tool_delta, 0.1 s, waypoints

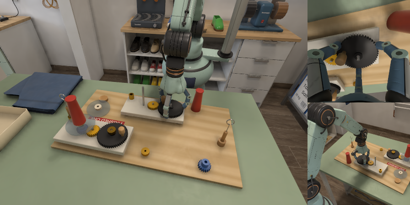R 74 443 499, 0 100 -1, 61 0 -80, 92, tips 0 -54 146, 46 26 147, -47 27 147. Base. Camera 1318, 1 65 76, 100 -1 0

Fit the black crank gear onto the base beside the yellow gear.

R500500500500500500485t500504500i493497500m507497500 B500500500
